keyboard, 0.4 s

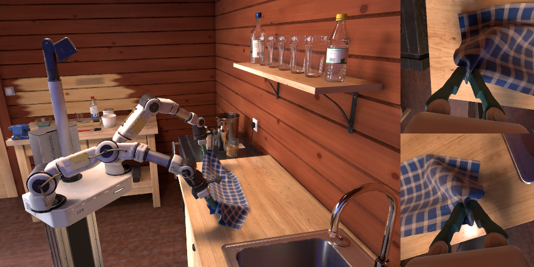R 33 667 1064, 50 86 3, 3 2 -100, 3. L 10 645 1586, 19 97 12, 3 11 -99, 4. Camera 1678, -1 32 95, 100 3 0

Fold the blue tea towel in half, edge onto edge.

R> a52 f42 k1 j13 x3 L> a42 f53 w1 k3 j6
